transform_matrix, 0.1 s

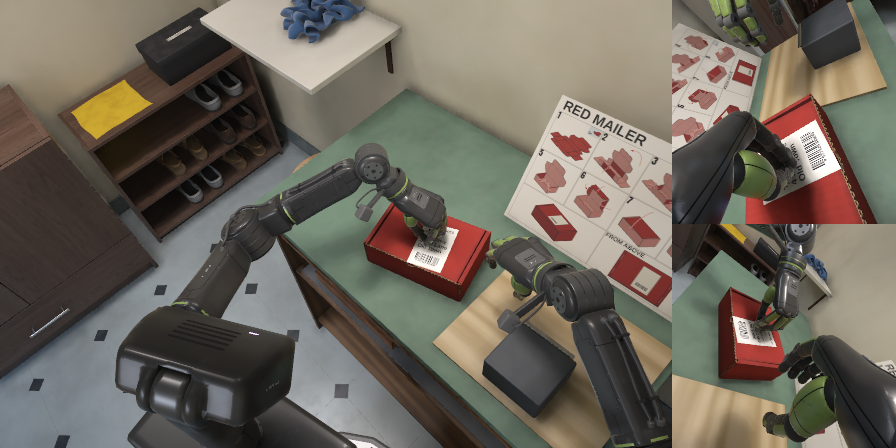R 508 -173 174, 19 14 -97, 49 85 22, 52, tips 15 13 124, 21 80 125, 4 80 125, -13 80 122, -27 83 109. L 561 23 96, 0 -2 -100, -18 98 -2, 0, tips 13 -42 122, 21 -50 125, 3 -50 126, -13 -51 121, -28 -53 109. Base. Camera 16 -304 1025, 41 45 -79, 56 -81 -17
right matrix: -0.853 0.487 0.188 0.508 0.515 0.845 0.144 -0.173 -0.089 0.220 -0.972 0.174; gripper: 0.052; thumb: 0.015 0.013 0.124; index: 0.021 0.080 0.125; middle: 0.004 0.080 0.125; ring: -0.013 0.080 0.122; little: -0.027 0.083 0.109
left matrix: -0.983 -0.184 0.003 0.561 -0.184 0.983 -0.019 0.023 0.001 -0.019 -1.000 0.096; gripper: 0.000; thumb: 0.013 -0.042 0.122; index: 0.021 -0.050 0.125; middle: 0.003 -0.050 0.126; ring: -0.013 -0.051 0.121; little: -0.028 -0.053 0.109
base: 0.000 0.000 0.000

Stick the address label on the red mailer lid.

right matrix: -0.853 0.487 0.188 0.508 0.515 0.845 0.144 -0.173 -0.088 0.220 -0.972 0.174; index: 0.021 0.079 0.125; little: -0.027 0.082 0.109
left matrix: -0.983 -0.184 0.003 0.561 -0.184 0.983 -0.020 0.024 0.001 -0.020 -1.000 0.093; thumb: 0.013 -0.043 0.121; index: 0.021 -0.048 0.124; middle: 0.004 -0.049 0.124; ring: -0.013 -0.052 0.121
